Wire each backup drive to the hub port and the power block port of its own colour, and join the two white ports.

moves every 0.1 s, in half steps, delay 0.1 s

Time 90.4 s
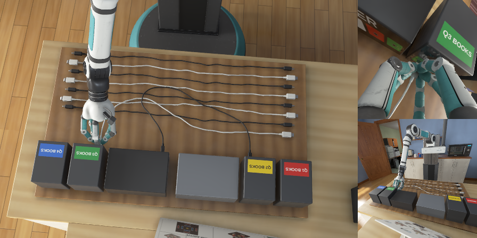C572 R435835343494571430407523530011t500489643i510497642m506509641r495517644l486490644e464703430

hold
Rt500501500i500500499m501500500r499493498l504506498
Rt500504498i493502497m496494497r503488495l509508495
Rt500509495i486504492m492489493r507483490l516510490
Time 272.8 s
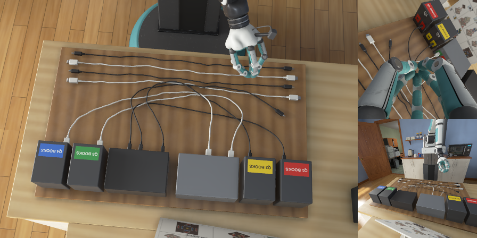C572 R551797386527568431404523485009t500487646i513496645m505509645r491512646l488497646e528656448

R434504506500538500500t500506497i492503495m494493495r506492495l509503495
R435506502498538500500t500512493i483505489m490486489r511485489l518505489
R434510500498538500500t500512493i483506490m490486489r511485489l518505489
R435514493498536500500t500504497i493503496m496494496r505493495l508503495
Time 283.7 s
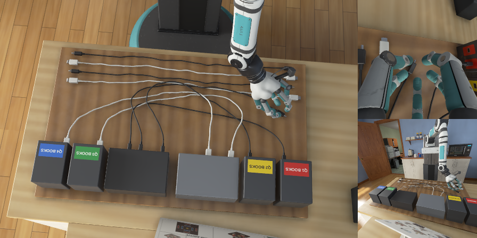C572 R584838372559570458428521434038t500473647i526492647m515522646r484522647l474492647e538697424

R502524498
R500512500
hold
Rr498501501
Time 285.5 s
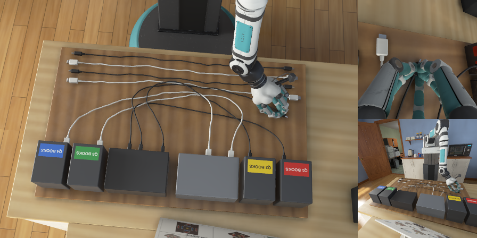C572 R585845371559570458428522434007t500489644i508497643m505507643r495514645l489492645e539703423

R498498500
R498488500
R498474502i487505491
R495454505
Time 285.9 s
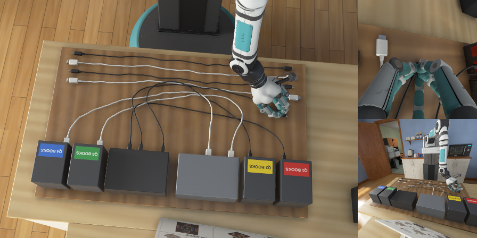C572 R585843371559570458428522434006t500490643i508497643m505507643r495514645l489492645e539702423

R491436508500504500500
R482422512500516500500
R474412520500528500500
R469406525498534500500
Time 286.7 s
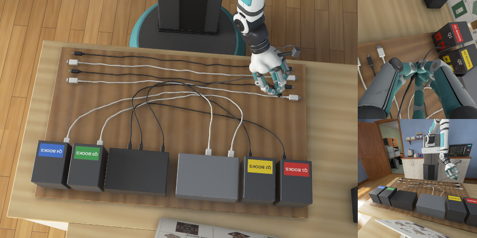C572 R573809378541569441409521463006t500490643i508497643m505507643r495514645l489492645e537670439

R419448523498540500500
R409464522498538502500
R402478521500538502500
R399490517500540500500
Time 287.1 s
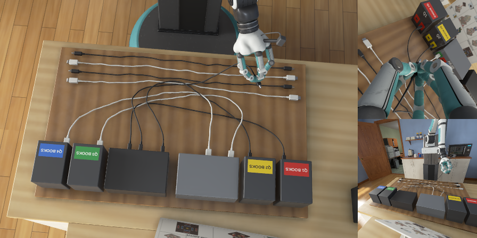C572 R555798383522569431403521490006t500490643i508497643m505507643r495514645l489492645e533658448

R399500514498540500500
R399512505498538502500
R401520495498536502500
R403532478500530502500
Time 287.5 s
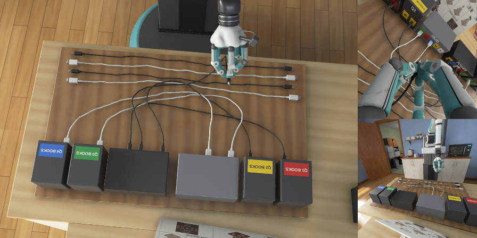C572 R533798385502569428404521517006t500490643i508497643m505507643r495514645l489492645e527655449

R410544462500520502500
R425556445
R441562433
R457566423
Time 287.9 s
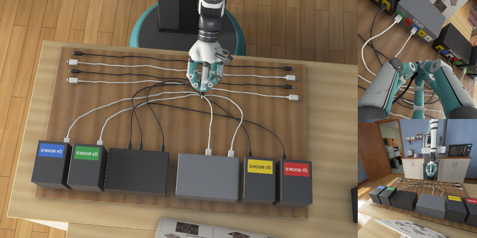C572 R516808376492569428406520529006t500490643i508497643m505507643r495514645l489492645e519663439

R469568421
R473568422
R475564423
R479558431
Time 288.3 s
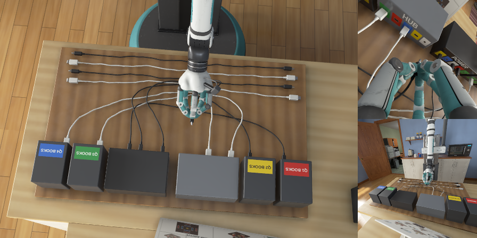C572 R509823359492569428406519529006t500490643i508497643m505507643r495514645l489492645e513679427

R485552440
R490542453
R496534462
R498524474
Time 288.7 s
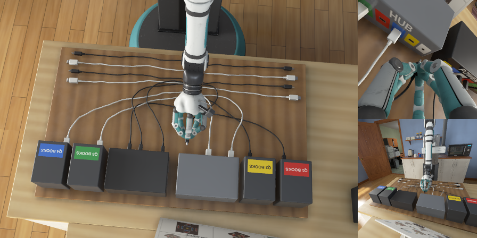C572 R506832347492569428406519529006t500490643i508497643m505507643r495514645l489492645e510692421

R498516482
R498508492
hold
hold
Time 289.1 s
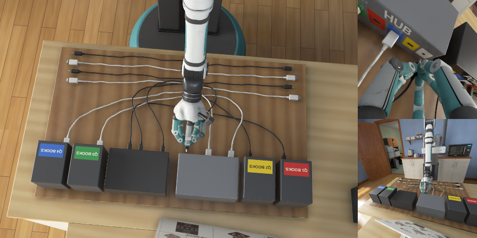C572 R506836342492569428406520529006t500490643i508497643m505507643r495514645l489492645e510696419

hold
R499500496498502502500
R500502490497504507500
R499502488
R497500488
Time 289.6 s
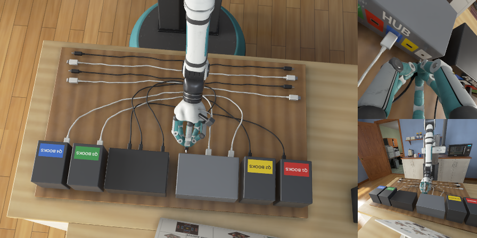C572 R506836341490568428406518530006t500490643i508497643m505507643r495514645l489492645e511697419

R496500491
R498502492
R499502494
R499500494
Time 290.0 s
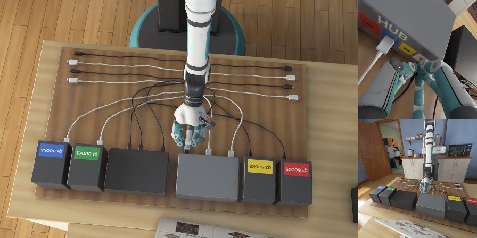C572 R505836339489568428406517530006t500490643i508497643m505507643r495514645l489492645e511698419

R498500492
R500500490500500500500
R499500488t500508495
R499500486
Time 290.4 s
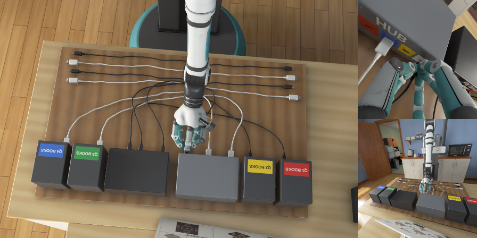C572 R505836338489568428406517530006t500490643i508497643m504508643r495514645l489492645e511698419

hold
hold
R499498494494500499500r508483488l516509489
R498496498487500499500t500503497i494502495m497494495r504488492l509507493
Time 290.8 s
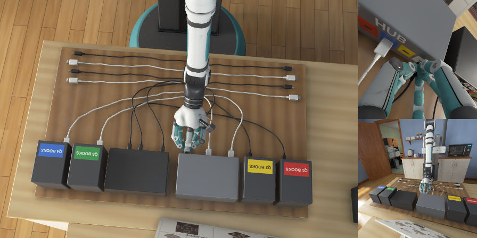C572 R505836338489569428406517531006t500490643i508497643m504508643r495514645l489492645e511699419

R498496498485498497500t500492501i507498501m505505501r497499498l497503499
R499494496485498497500t500485503i516495504m510513504r491507502l488500502
R499492496485498497500i515496504m510513504r490508502l487500502
R500494500487498497500r490507502l488500502
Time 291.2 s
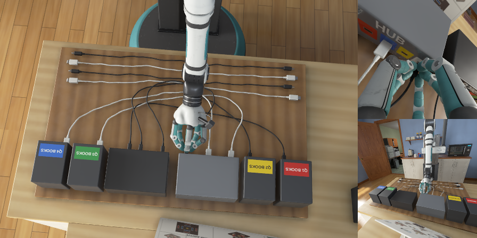C572 R505835337490562422406521528017t500483644i514495644m508512644r492516645l484492645e511700418

R498496502487498499500t500497501i506498501r495503501l494500501
R498496502485498499500i505498501r499500500l499500500
R499498513485498499500i506498502
R501502522487498497500
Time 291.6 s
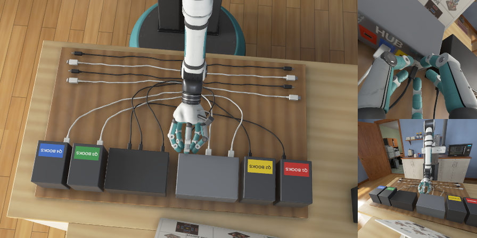C572 R505833337492554417406524525037t500474647i522493645m515521646r483522647l474492647e510702417

R502508526i502500501
R500514527i499500500
R500518520
R501520514
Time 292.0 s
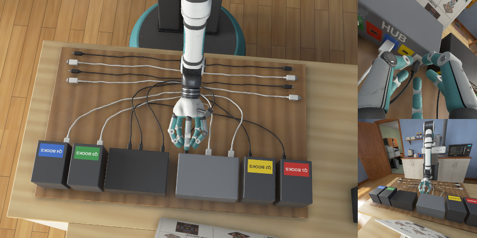C572 R505834341494550414406527522036t500474647i526492647m515521647r484521647l475492646e509704417

R501516506
R499512504
hold
hold
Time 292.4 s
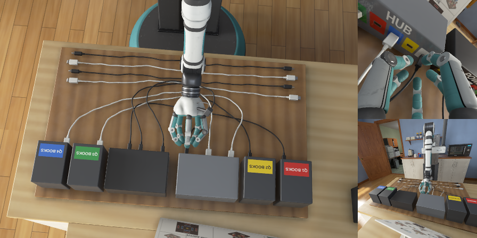C572 R506838343494550414406527522036t500474647i525491647m515521647r484521647l475492646e509707416

R500500500
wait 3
Rt500504500i496502500m498497500r503497500l503501500
R498500500t500506500i495502500m497496500r503496500l504501500
R500500498i495502500m497496500r503496500l504501500
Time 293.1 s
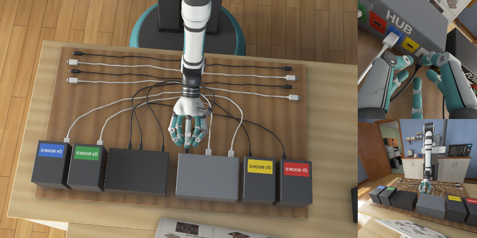C572 R506838343494550414406527522035t500475647i524492647m515521647r485521647l475492646e509707416

R499500496t500501499i498501499m499499499r501499499l501500499
R498502492t500505498i492502497m496494497r505494497l507502497
R498502490t500501500i499500500m499499500r501499500l503501500
R500500490
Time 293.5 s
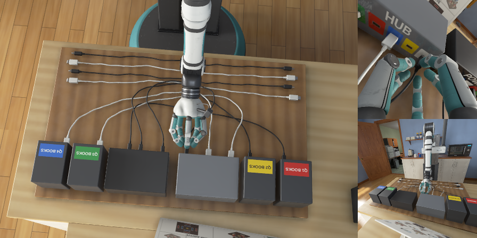C572 R506838342494550414406527522025t500480646i519494646m512517646r488517646l479493645e509708416

R500500492
hold
hold
hold
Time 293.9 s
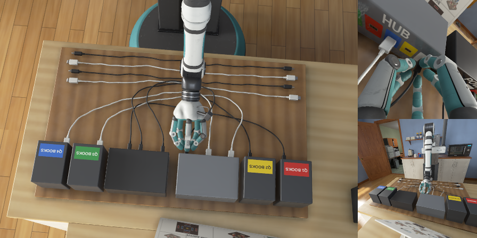C572 R506838340494550414406527522024t500481647i519494647m511516646r488516646l481494646e509708416

Rt500503500i497501500m498498500r502497500l503501500
Rt500505500i495502500m498496500r503496500l504501500
Rt500505500i495502500m498496500r503496500l504501500
Rt500505500i495502500m497496500r503496500l505502500
Rt500505500i494502500m497496500r500500499l505502500
Rt500503500m497496500l499500500
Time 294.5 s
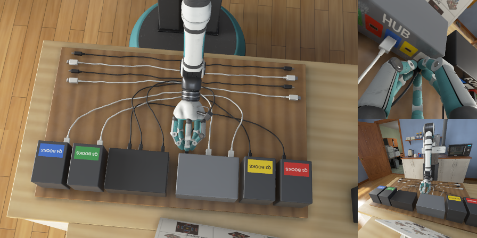C572 R506838340494550414406527522015t500486647i514495647m509512647r491513647l485495647e509708416

Rt500506497i492503496m496494496r506492496l508503496
Rt500515490i480506485m488483486r514480487l522507486
Rt500521486i473509478m484477479r518474480l529509479
Rt500516490i480506485m488482486r514481486l521507486
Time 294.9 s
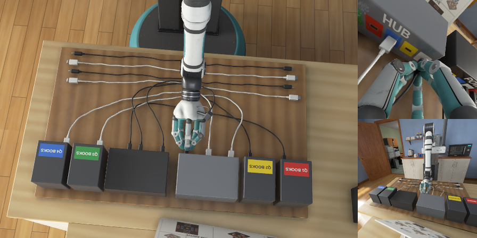C572 R506838340494550414406527522011t500488647i511497647m507511647r491512646l486496647e509708416

Rt500515491
Rt500516490i479506485r513482486l521507486
Ri478507485m487481485r514481485l522507485
R499500496t500517489i477507484m486480484r515480484l523508484
Rt500518488i476507482m486479482r515479483l524508483
R498500492t500519488m485479482r516479482l525508482
R498498490t500520487i474508480m485478480r516478481l525509481
R497498488t500520486i473509479m484477479r517477480l526509480
R497498484498500500500t500521486r518476479l527509479
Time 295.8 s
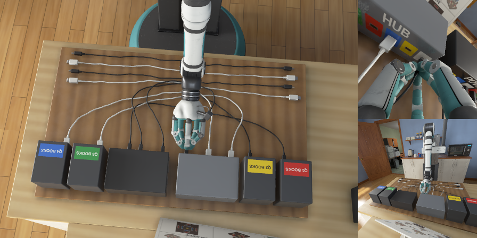C572 R506838340494550414406527523008t500489646i510497646m506510646r493510646l489496646e509708416

R496498482t500522485i472509477m483476477r518476478l528509478
R496498480
R497498478
R497498478
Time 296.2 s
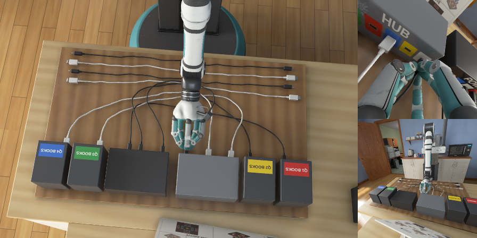C572 R505838340494550414406527522007t500489646i510497646m506510646r492510646l489496646e509708416

hold
R497498484i472509477m483475477r518476478l529509478
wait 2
R497500488t500519487i475508480m485478480r516479481l525508481
R498500490t500503495i493502492m496492492r505494493l508503492
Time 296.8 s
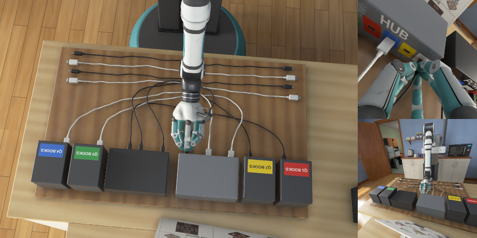C572 R505838339494550414406527522007t500489646i510497645m506510646r493509645l489496646e509708416

R499500494t500485499i514495499m508510499r493511500l487496499
R498500498t500479500i521493501m513517501r488518502l480494501
R499500504t500478502i523493503m514519502r486521504l478493503
R500502510t500489502i514496503m509511502l486495503
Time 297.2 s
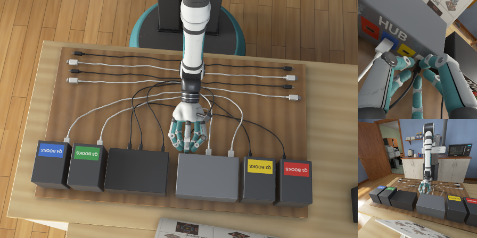C572 R505837338494550413406527522035t500473646i523492645m514520645r486519645l477492645e509708416

R501500516t500497501i505498501m503504501r496505501l495498501
R500498518t500501500r500499500
R501494522r501498500l501501500
R501488524
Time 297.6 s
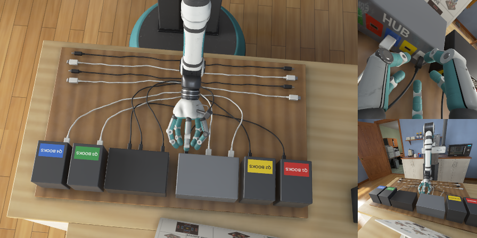C572 R505837341494550413406527522052t500467647i532489646m520527647r480527647l468489647e509707416

R502482528
R500478531
R500470531
R499464533
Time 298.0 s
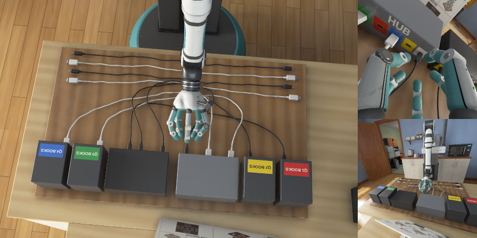C572 R506833347494550413406527522051t500467647i531489646m520527647r480527647l469490647e510703417

R491452537500504500500
R480442541502510500500
R466440540502520500500
R455448538504530499500
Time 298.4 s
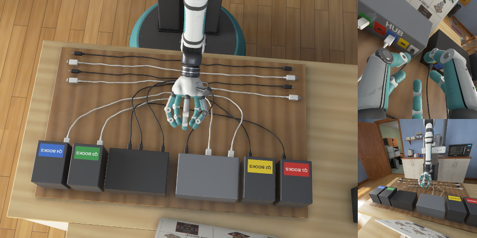C572 R503822355489550414408527527051t500467647i531489646m520527647r480527647l469490647e509692421

R449462538506536499500
R443474539506538499500
R439484540506538499500
R439490540506538499500
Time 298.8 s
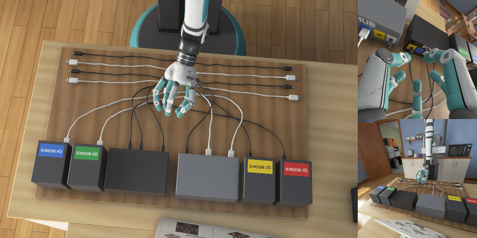C572 R491814363469554422418526551051t500467647i531489646m520527647r480527647l469490647e510681426

R437494542505540497500
R437496542505540497500
R437498540503538497500
R437498540503538497500
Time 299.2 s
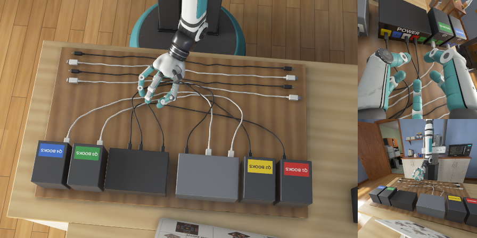C572 R477812372450558436436526573051t500467647i531489646m520527647r480527647l469490647e509677428

R435500540505540497500
R437500540505540497500
R437502540503538495500
R437504538503538495500
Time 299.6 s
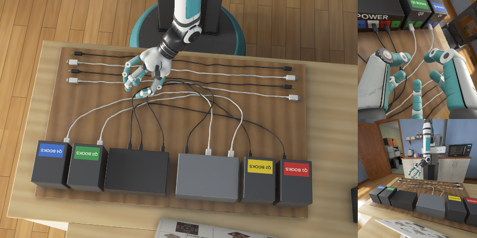C572 R463812381436561454460525588051t500467647i531489646m520527647r480527647l469490647e505675429

R435506539503538495500
R434506537503538495500
R435510539503538495500
R434514537501538496500
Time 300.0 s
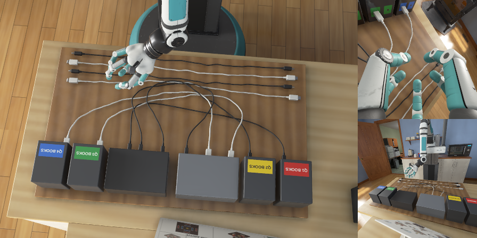C572 R449813390428565474487524596051t500467647i531489646m520527647r480527647l469490647e499674430

R434518535501538496500
R435526530501538494500
R438538524501534494500
R443548518501530496500
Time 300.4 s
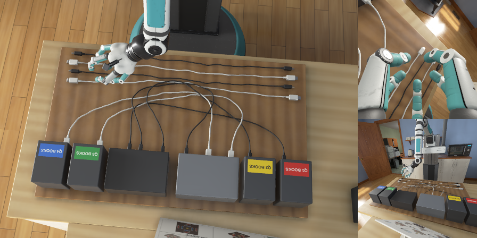C572 R435818397427568495516523596051t500467647i531489646m520527647r480527647l469490647e490678430

R452552512502522498500
R460550506
R470542504498504500500
R480532504
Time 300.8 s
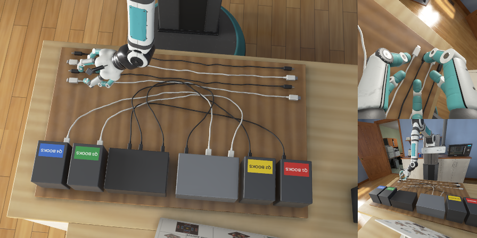C572 R425829400428569506528522593050t500467647i531489646m520527647r480527647l469490647e482688427

R490518502
R496506501500498500500
hold
R500500502
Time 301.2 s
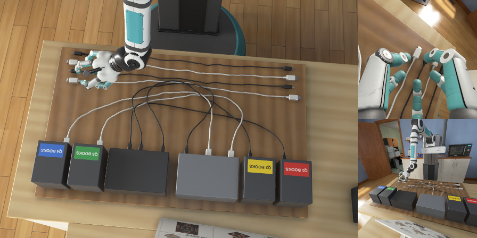C572 R423832400428569505528523593050t500467647i531489646m520527647r480527647l469490647e479692426

hold
hold
hold
R502502502
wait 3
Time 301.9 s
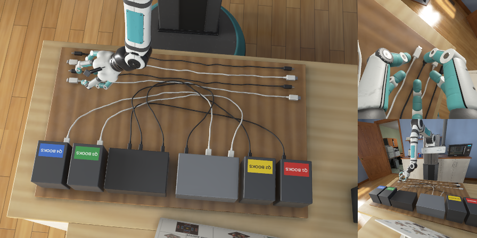C572 R423832400428569505528523593050t500467647i531489646m520527647r480527647l469490647e480692426

R484504503
R468510503
R454514506
R446518507500498498500
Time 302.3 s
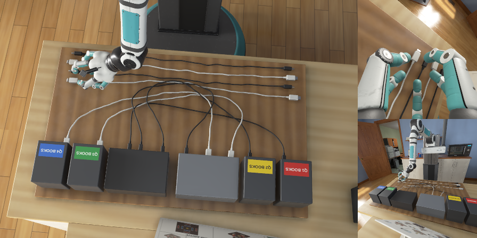C572 R419833400428569505528523593050t500467647i531489646m520527647r480527647l469490647e477693426

R448522505
R456526505
R470530504
R482534504
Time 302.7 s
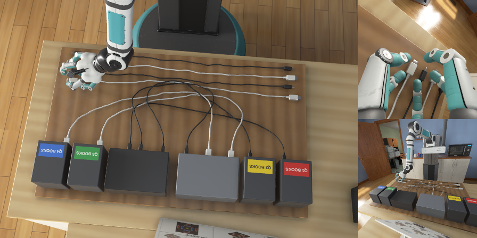C572 R409837401428570505528522593050t500467647i531489646m520527647r480527647l469490647e470698428

R492528502
R496520501
R498512500
hold
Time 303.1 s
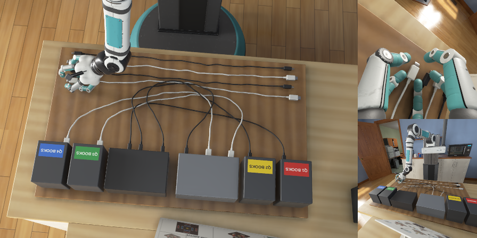C572 R407842401428570505528522593049t500467647i531489646m520527647r483526646l471490646e468703428

Rr496501501l496499501
Rr495501501l495499502
Rt500502500i499501500m499498500r497499501l498500502
R497510505t500505500i496502500m497495500r500496501l502502501
R497514505t500508500i492503500m495493500r502493501l505503501
R497516505t500510500i490503500m493491500r503492501l507504501
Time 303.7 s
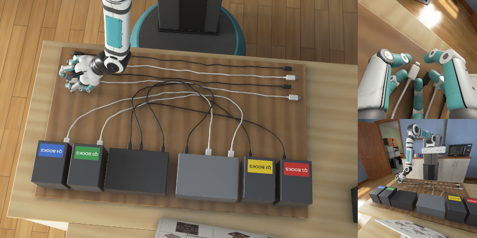C572 R407843401429570505528522593042t500470647i530490647m518525647r486524646l475490646e468703428

R498516502t500511500i489504500m493491499r503492501l507504501
R497514503t500505500i495502500m496495499r495501501l495501501
Rt500504500i495502500m497496500
R497510503t500503499i496501498m498497498r498494499l501505499
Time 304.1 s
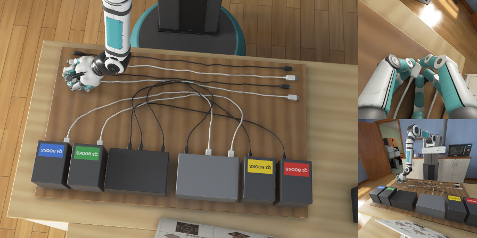C572 R407844401429570505528522593024t500481647i520494647m512516647r493519646l483490646e467705427

Rt500506497i492502496m495493496r502490497l507506498
Rt500508495i489503493m493490493r504486494l511508495
Rt500507496i490503494m494491494r503486494l511509494
Rl509509495
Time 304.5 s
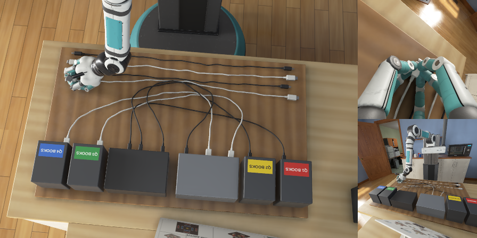C572 R407844401429570504528522593013t500486644i512496643m508510643r496517644l486489644e467705427

Ri496502498m496496497
Ri496502498
Rl508510495
Rm496495497
Rr501487495
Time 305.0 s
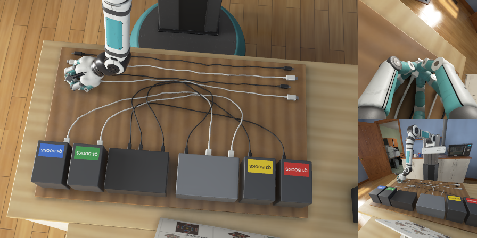C572 R407845401429570505528522593011t500488643i510496642m507509642r497516644l487489644e467705427

R498502502
R498492502i495502498
R498478502
R504458501500498502500t500504499
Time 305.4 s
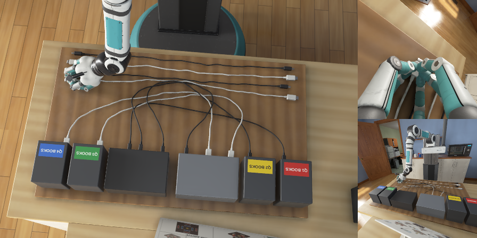C572 R407844401429570505528522593010t500488643i510496642m506508643r496516645l487489645e467705428

R512442499500496502500t500495503i507498504m504506504r494498502l496505502
R524432497500486502500r493498502l496506502
R536430496500474502500r492497501l497505502
R542430497498466502500t500498501r495496500l499506500
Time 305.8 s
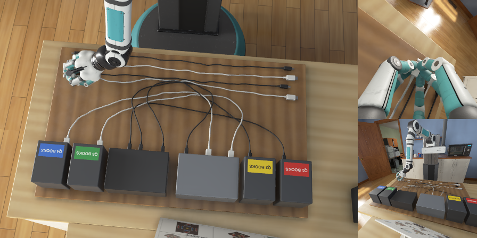C572 R409832401428569501523522595017t500484646i514495645m509512645r493518647l483490647e470694430

R542434497498464502500r496494499l501507499
R544440497498462502500r496493498l502508498
R548444496498462502500r497491498l503509498
R554450495498462502500l503510497
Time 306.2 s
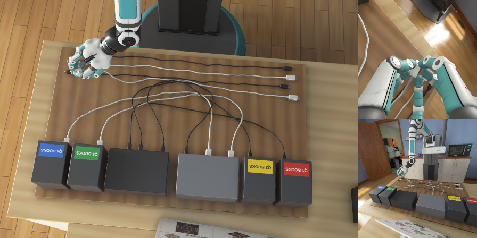C572 R419818399429568481497523597022t500483647i516494646m510514646r489519648l480491648e475678435

R560458491498462502500r498489497l504510497
R565466490498462502500l505510496
R567472490498462502500r499487496l506511496
R569478489498462502500r499486495l507511495
